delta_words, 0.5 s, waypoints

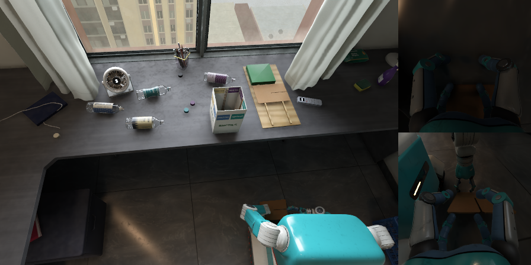R 755 1763 318, -89 45 5, 36 63 69, 59, tips 0 -36 123, 36 0 123, 0 36 123, -35 0 123. L 552 1915 331, -1 100 0, -66 -1 75, 70, tips 0 42 123, 42 0 123, 0 -42 123, -43 0 123. Base. Camera 1930, 3 87 50, 100 -4 0

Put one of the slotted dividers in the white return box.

R left 7 up 8 tipaway 1 tipleft 7 close 1t500500500i500500500m500499500r499500500 L right 2 down 1 tipaway 0 open 2t500500500i501500500m500498499r497500500 B500500500
